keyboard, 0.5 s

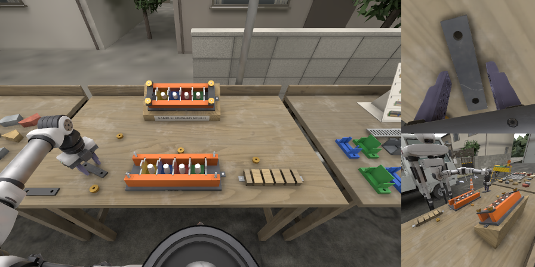R -444 550 356, 0 100 -1, 40 1 92, 44. Base. Head 0 45. Camera 573, 0 71 71, 100 0 0

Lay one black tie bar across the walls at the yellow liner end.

> f10 x28
